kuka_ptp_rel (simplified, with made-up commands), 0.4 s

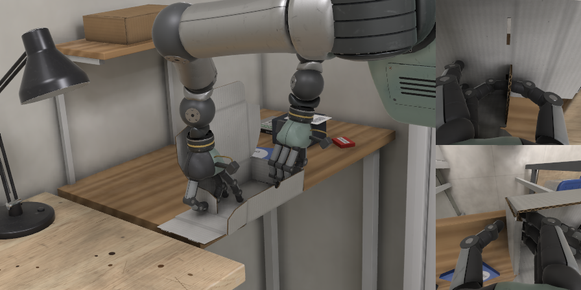R joints 84 45 -113 102 -51 -9 53, 517 -191 25, 13 19 -97, -2 98 19, 18, tips 0 -17 145, 23 20 147, 0 19 146, -23 17 147. L joints 85 4 -118 64 -59 9 61, 586 23 10, 0 -5 -100, 5 100 -5, 0, tips 0 10 127, 23 -81 143, 0 -6 130, -23 -81 143. Torso joints 876. Base. Camera -353 1012 616, 64 -70 -32, -75 -66 -6

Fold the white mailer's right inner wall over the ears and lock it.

R: GRIP(12.0)
R: SET_thumb({thumb_x 0.0, thumb_y 5.7, thumb_z -0.1})
R: SET_ring({ring_x 0.0, ring_y 2.6, ring_z -0.1})
L: PTP_REL {A1 -0.01, A2 -0.03, A3 -0.01, A4 -0.05, A5 -0.01, A6 0.02, A7 -0.01}
